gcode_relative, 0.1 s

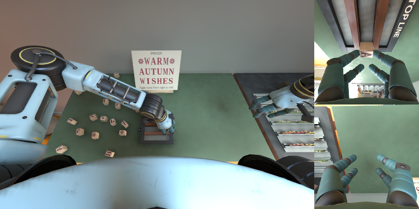R 307 -430 194, 0 0 -100, 0 100 0, 44, tips 19 -30 131, 19 30 131, -19 30 131, -19 -30 131. L 289 -68 65, -1 -39 -92, 100 0 -1, 25, tips 18 20 130, 19 -22 131, -19 -13 129, -19 13 129. Base. Head 0 60. Camera 119 -2 581, 50 0 -87, 0 -100 0

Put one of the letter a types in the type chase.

T2 G91 G1 X0.3 Y-0.7 Z-3.8 A0.0 B0.0 C0.0 S10.5
T2 M100 (index) -1.0 0.2 -0.6
